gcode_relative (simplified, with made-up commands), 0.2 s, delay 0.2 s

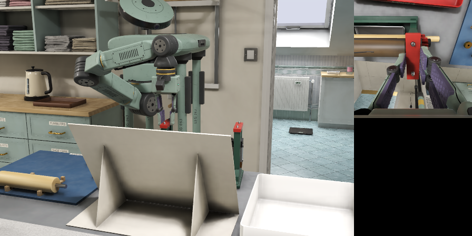R 602 256 1060, 0 1 -100, 10 -99 -1, 24. Base. Camera 1814 730 1358, -92 -33 -22, -34 94 -1

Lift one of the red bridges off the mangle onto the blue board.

G91 G1 X0.1 Y0.0 Z14.5 A0.0 B0.0 C0.0 S17.9
